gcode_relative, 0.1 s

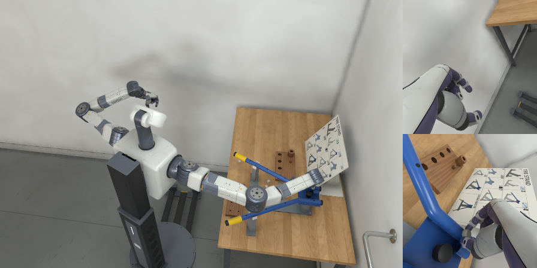R 502 -727 959, 11 -25 -96, 90 43 -1, 3, tips 16 34 124, 16 60 125, 7 44 63, -10 43 56, -22 42 51. L 441 320 1083, 0 0 -100, -99 15 0, 24, tips 15 -19 124, 15 -74 125, 6 -43 74, -10 -40 66, -21 -39 60. Base. Camera -718 -882 2425, 58 42 -70, 56 -83 -3

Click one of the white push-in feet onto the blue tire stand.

T1 G91 G1 X0.1 Y-0.1 Z-1.0 A0.0 B0.0 C0.0 S0.0
T1 M100 (thumb) -3.9 -21.0 8.0
T1 M100 (index) -5.0 21.0 9.0
T2 G91 G1 X0.0 Y0.0 Z0.0 A0.0 B0.0 C0.0 S24.3
